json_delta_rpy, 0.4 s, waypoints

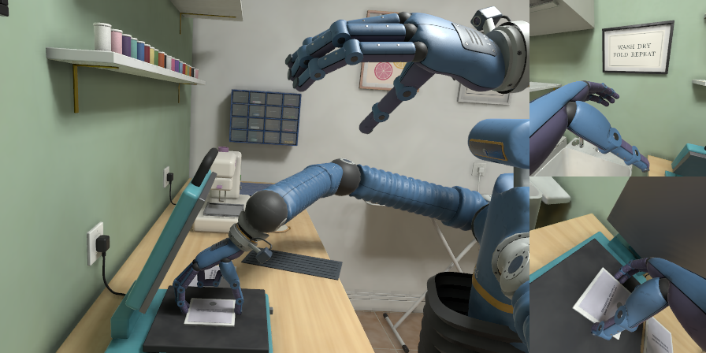R 693 475 70, 1 0 -100, 94 35 1, 94, tips 15 -12 142, 24 97 142, 6 97 142, -9 31 70. L 436 722 512, 83 -18 -53, -45 -78 -43, 116, tips 15 27 139, 23 -111 142, 6 -111 142, -11 -111 137. Camera 368 1157 508, 31 -93 -20, -94 -33 6

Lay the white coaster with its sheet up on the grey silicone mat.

{"right": {"position": {"x": -5.7, "y": -11.4, "z": -1.3}, "rotation": {"roll": 0.1, "pitch": 0.2, "yaw": -2.4}, "grip": 0.64, "thumb": {"thumb_x": 0.1, "thumb_y": 8.1, "thumb_z": 1.3}, "index": {"index_x": -0.2, "index_y": -5.2, "index_z": 0.6}, "middle": {"middle_x": 0.2, "middle_y": -4.2, "middle_z": 0.3}, "ring": {"ring_x": 0.0, "ring_y": 0.5, "ring_z": -5.6}}, "left": {"position": {"x": 0.2, "y": 0.3, "z": -0.1}, "rotation": {"roll": 0.1, "pitch": -0.1, "yaw": 0.0}}}
